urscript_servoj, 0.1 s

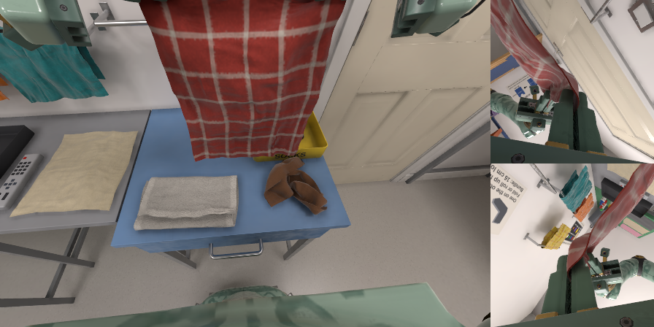R joints 85 64 -39 129 120 -55 149, 445 -120 1227, 40 88 -25, -68 11 -72, 2. L joints 103 59 -61 130 105 -45 161, 449 66 1230, 42 -87 -24, 68 13 72, 2. Torso joints 259. Base. Head -5 55. Camera 171 -6 1282, 57 -5 -82, -9 -100 0
servoj([1.4904, 1.1094, -0.6870, 2.2487, 2.1011, -0.9525, 2.5995]) # right
rq_move(250) # right
servoj([1.8044, 1.0244, -1.0590, 2.2677, 1.8327, -0.7770, 2.8137]) # left
rq_move(251) # left
set_torso([0.259])
set_base([0.000, 0.000, 0.0000])
set_head([-0.0871, 0.9611])

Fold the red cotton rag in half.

servoj([1.5279, 1.0303, -0.7462, 2.2311, 1.9785, -0.9392, 2.7025]) # right
rq_move(255) # right
servoj([1.7624, 1.0752, -1.0308, 2.2225, 1.9544, -0.7770, 2.6776]) # left
rq_move(255) # left
set_base([0.000, 0.000, 0.0002])
